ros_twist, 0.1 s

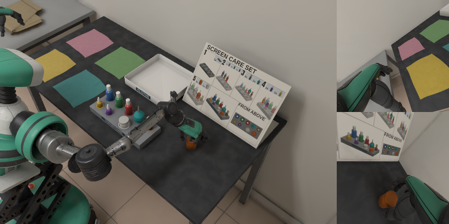R 499 -646 56, -1 -1 -100, 48 -88 0, 58, tips 15 10 125, 24 84 126, 6 83 125, -10 40 65, -21 39 59. L 469 382 215, 0 0 -100, -100 0 0, 96, tips 15 12 123, 21 -106 124, 4 -106 125, -13 -107 122, -28 -104 102. Base. Camera -216 -1005 1124, 55 37 -75, 56 -83 1

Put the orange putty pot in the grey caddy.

right_twist: {linear: {x: 0.001, y: -0.001, z: -0.025}, angular: {x: 0.00, y: 0.00, z: 0.00}}
right_gripper: {position: 0.054}
right_thumb: {thumb_x: 0.000, thumb_y: 0.000, thumb_z: 0.000}
right_index: {index_x: 0.000, index_y: 0.000, index_z: 0.000}
right_middle: {middle_x: 0.000, middle_y: 0.000, middle_z: 0.000}
right_ring: {ring_x: 0.000, ring_y: 0.000, ring_z: 0.000}
right_little: {little_x: 0.000, little_y: 0.000, little_z: 0.000}
left_twist: {linear: {x: 0.000, y: 0.000, z: 0.000}, angular: {x: 0.00, y: 0.00, z: 0.00}}
left_gripper: {position: 0.096}
left_thumb: {thumb_x: 0.000, thumb_y: 0.000, thumb_z: 0.000}
left_index: {index_x: 0.000, index_y: 0.000, index_z: 0.000}
left_middle: {middle_x: 0.000, middle_y: 0.000, middle_z: 0.000}
left_ring: {ring_x: 0.000, ring_y: 0.000, ring_z: 0.000}
left_little: {little_x: 0.000, little_y: 0.000, little_z: 0.000}
cmd_vel: {linear: {x: 0.000, y: 0.000}, angular: {z: 0.00}}
